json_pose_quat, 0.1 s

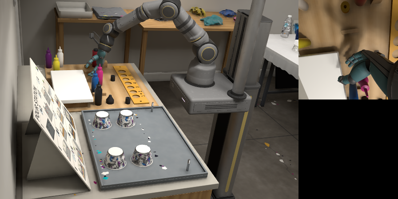R 579 -120 70, 72 55 -42, -34 -25 -91, 41, tips 13 12 105, 18 65 106, 3 65 106. Base. Camera 775 1458 741, -27 -85 -45, -96 26 10
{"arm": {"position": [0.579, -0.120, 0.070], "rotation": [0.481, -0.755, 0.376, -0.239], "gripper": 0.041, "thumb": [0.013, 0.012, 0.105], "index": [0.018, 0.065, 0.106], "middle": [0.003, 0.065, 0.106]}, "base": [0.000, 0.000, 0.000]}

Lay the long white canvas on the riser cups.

{"arm": {"position": [0.579, -0.119, 0.063], "gripper": 0.033, "thumb": [0.013, 0.015, 0.105], "index": [0.018, 0.060, 0.106], "middle": [0.003, 0.061, 0.106]}}
